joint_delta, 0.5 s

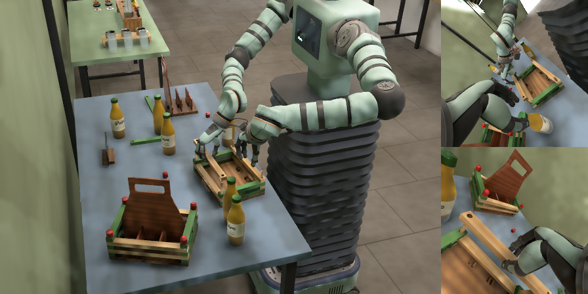R joints 57 -3 -65 67 40 -88 96, 462 140 127, 0 0 -100, 99 16 0, 15, tips 14 24 105, 19 51 107, 3 52 105. L joints 31 83 -40 100 137 -69 -45, 402 349 243, 0 0 -100, -27 96 0, 34, tips 13 -16 105, 18 -62 106, 4 -63 106. Torso joints 377. Base. Camera 802 1418 1019, -24 -81 -54, -96 29 -1

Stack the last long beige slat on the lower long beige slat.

R516501478480508531502485t501518494i499489496m500495498 L500500500500501500500501t500500500i500500500m500500500
